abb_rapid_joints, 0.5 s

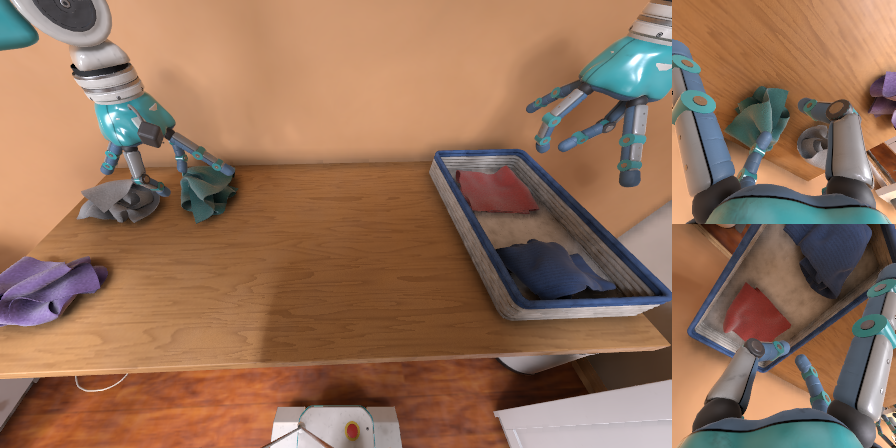R joints 54 63 -60 93 83 -78 -53, 477 -335 168, 1 9 -100, -4 100 9, 16, tips 0 -1 119, 98 0 106, 0 28 123, -97 0 107. L joints 45 45 -50 90 -117 89 -136, 475 268 112, 0 -1 -100, -100 2 0, 46, tips 0 29 123, 98 0 107, 0 -30 123, -99 0 106. Torso joints 631. Base. Head 0 48. Camera 155 0 353, 67 0 -74, 0 -100 0
T_ROB_R: MoveAbsJ [54.0,62.7,-60.3,92.8,82.6,-78.4,-53.2], vmax, fine, tool0;
T_ROB_R: g_MoveTo 15.6;
T_ROB_R: Set_thumb [0.0,-0.8,119.3];
T_ROB_R: Set_index [98.5,0.0,106.4];
T_ROB_R: Set_middle [0.0,28.2,123.4];
T_ROB_R: Set_ring [-96.9,0.0,107.2];
T_ROB_L: MoveAbsJ [45.4,45.0,-50.4,89.9,-117.0,88.8,-136.1], vmax, fine, tool0;
T_ROB_L: g_MoveTo 46.0;
T_ROB_L: Set_thumb [0.0,29.3,123.5];
T_ROB_L: Set_index [98.3,0.0,106.6];
T_ROB_L: Set_middle [0.0,-30.0,123.1];
T_ROB_L: Set_ring [-98.9,0.0,105.9];
Set_torso [631.0];
Set_base [0.0,0.0,0.0];
Set_head [0.0,48.0];

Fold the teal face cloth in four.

T_ROB_R: MoveAbsJ [53.9,62.6,-60.3,92.7,82.5,-78.4,-53.2], vmax, fine, tool0;
T_ROB_R: g_MoveTo 15.0;
T_ROB_R: Set_thumb [0.0,-0.7,119.2];
T_ROB_R: Set_index [99.0,0.0,105.5];
T_ROB_R: Set_middle [0.0,27.8,123.3];
T_ROB_R: Set_ring [-98.3,0.0,105.8];
T_ROB_L: MoveAbsJ [46.7,40.8,-53.2,79.5,-118.0,83.6,-155.2], vmax, fine, tool0;
T_ROB_L: Set_thumb [0.0,29.4,123.5];
T_ROB_L: Set_index [98.7,0.0,106.5];
T_ROB_L: Set_middle [0.0,-30.1,123.0];
T_ROB_L: Set_ring [-99.3,0.0,105.6];
Set_torso [631.8];
Set_base [-0.1,0.0,0.0];
Set_head [0.1,48.0];
